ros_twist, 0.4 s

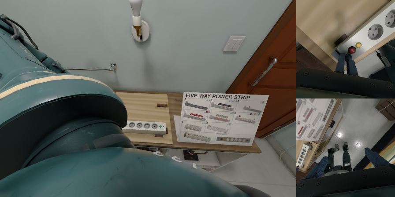R 367 -196 437, 0 0 -100, 0 -100 0, 110. L 124 462 75, 0 0 -100, -17 -99 0, 8. Base. Head 47 45. Camera 84 60 601, 48 52 -70, 73 -68 0

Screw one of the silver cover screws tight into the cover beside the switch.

right_twist: {linear: {x: 0.000, y: 0.000, z: 0.000}, angular: {x: 0.00, y: 0.00, z: 0.00}}
right_gripper: {position: 0.110}
left_twist: {linear: {x: 0.010, y: 0.011, z: -0.001}, angular: {x: -0.01, y: 0.00, z: -2.20}}
left_gripper: {position: 0.000}
cmd_vel: {linear: {x: 0.000, y: 0.000}, angular: {z: 0.000}}
head: {pan: 0.00, tilt: 0.00}
